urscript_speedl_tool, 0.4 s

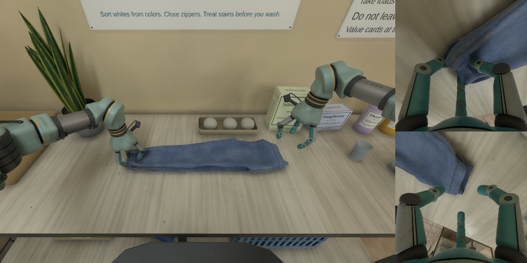R 348 462 479, -14 99 0, 99 14 -3, 71, tips 0 -44 146, 38 22 147, -38 22 147. L -269 570 463, 4 100 0, 99 -4 10, 37, tips 0 27 147, 24 -14 147, -21 -12 147. Base. Head 0 42. Camera 1447, 0 67 74, 100 0 0

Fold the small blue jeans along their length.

speedl(in_tool([0.000, 0.000, 0.000, 0.00, 0.00, 0.00]), a=5) # right
rq_move(127) # right
set_thumb([0.000, 0.000, 0.000]) # right
set_index([0.000, 0.000, 0.000]) # right
set_middle([0.000, 0.000, 0.000]) # right
speedl(in_tool([0.000, 0.012, 0.001, 0.00, 0.00, 0.00]), a=5) # left
rq_move(217) # left
set_thumb([0.000, -0.015, -0.001]) # left
set_index([-0.012, 0.005, 0.001]) # left
set_middle([0.015, 0.007, -0.002]) # left
set_base([0.000, 0.000, 0.000])
set_head([0.00, 0.00])
